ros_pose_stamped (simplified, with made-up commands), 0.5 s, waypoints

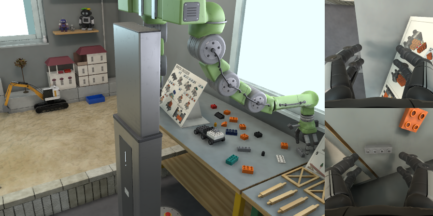R 646 -336 47, 16 -8 -98, 48 88 0, 85, tips 18 -51 146, 18 51 147, -18 51 147, -18 -51 147. L 237 523 79, 0 0 -100, 100 2 0, 72, tips 18 44 147, 18 -44 146, -18 -43 147, -18 43 147. Base. Camera -620 -1074 798, 47 79 -40, 86 -50 2
right_pose: {position: {x: 0.6462, y: -0.3356, z: 0.0470}, orientation: {x: 0.247, y: 0.965, z: -0.020, w: 0.086}}
right_gripper: {position: 0.0853}
right_thumb: {thumb_x: 0.0183, thumb_y: -0.0507, thumb_z: 0.1463}
right_index: {index_x: 0.0184, index_y: 0.0506, index_z: 0.1468}
right_middle: {middle_x: -0.0184, middle_y: 0.0508, middle_z: 0.1468}
right_ring: {ring_x: -0.0184, ring_y: -0.0506, ring_z: 0.1467}
left_pose: {position: {x: 0.2375, y: 0.5226, z: 0.0789}, orientation: {x: 0.702, y: 0.712, z: 0.000, w: 0.000}}
left_gripper: {position: 0.0721}
left_thumb: {thumb_x: 0.0184, thumb_y: 0.0439, thumb_z: 0.1467}
left_index: {index_x: 0.0184, index_y: -0.0442, index_z: 0.1464}
left_middle: {middle_x: -0.0184, middle_y: -0.0434, middle_z: 0.1468}
left_ring: {ring_x: -0.0184, ring_y: 0.0434, ring_z: 0.1468}
base: {forward: 0.0000, left: 0.0000, turn_left: 0.000}

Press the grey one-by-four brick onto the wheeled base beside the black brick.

right_pose: {position: {x: 0.6438, y: -0.3341, z: 0.0255}, orientation: {x: 0.246, y: 0.965, z: -0.020, w: 0.086}}
right_gripper: {position: 0.0463}
right_thumb: {thumb_x: 0.0183, thumb_y: -0.0381, thumb_z: 0.1463}
right_index: {index_x: 0.0184, index_y: 0.0324, index_z: 0.1468}
right_middle: {middle_x: -0.0184, middle_y: 0.0326, middle_z: 0.1468}
right_ring: {ring_x: -0.0184, ring_y: -0.0323, ring_z: 0.1467}
left_pose: {position: {x: 0.2377, y: 0.5227, z: 0.0787}, orientation: {x: 0.705, y: 0.709, z: 0.001, w: 0.000}}
left_gripper: {position: 0.0718}
left_thumb: {thumb_x: 0.0184, thumb_y: 0.0437, thumb_z: 0.1467}
left_index: {index_x: 0.0184, index_y: -0.0440, index_z: 0.1464}
left_middle: {middle_x: -0.0184, middle_y: -0.0437, middle_z: 0.1468}
left_ring: {ring_x: -0.0184, ring_y: 0.0437, ring_z: 0.1468}
